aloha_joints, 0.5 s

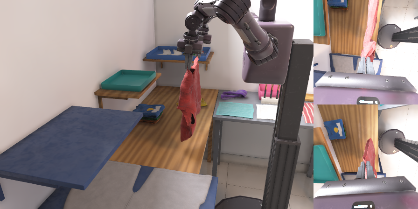R joints 148 45 -117 130 -71 33 84, 384 -148 1286, 14 7 -99, -99 2 -14, 5. L joints 148 47 -117 127 -73 36 -101, 386 154 1299, 11 -11 -99, -99 -1 -11, 3. Torso joints 898. Base. Camera 161 1365 1624, 28 -88 -39, -96 -29 -3
[2.590, 0.827, -2.045, 2.224, -1.276, 0.629, -1.756, 0.03, 2.580, 0.785, -2.047, 2.266, -1.247, 0.569, 1.463, 0.04, 0.898, 0.000, 0.000, 0.000]

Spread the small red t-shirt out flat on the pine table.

[2.592, 0.829, -2.044, 2.226, -1.277, 0.630, -1.756, 0.04, 2.580, 0.785, -2.047, 2.266, -1.247, 0.569, 1.464, 0.06, 0.898, 0.000, 0.000, 0.000]
